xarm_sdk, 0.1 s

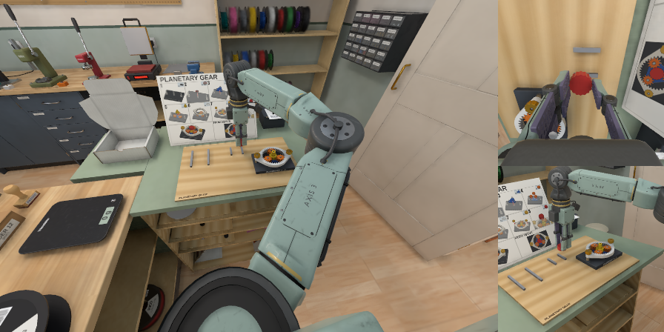R 799 -130 84, 0 0 -100, 100 -7 0, 34. Camera 235 -21 491, 69 -18 -70, -25 -97 0
arm.set_servo_cartesian([798.8, -129.7, 83.9, 179.7, 0.0, 86.1])
arm.set_gripper_position(239)

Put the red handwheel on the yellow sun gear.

arm.set_servo_cartesian([768.0, -164.9, 94.9, 180.2, -0.1, 85.6])
arm.set_gripper_position(230)
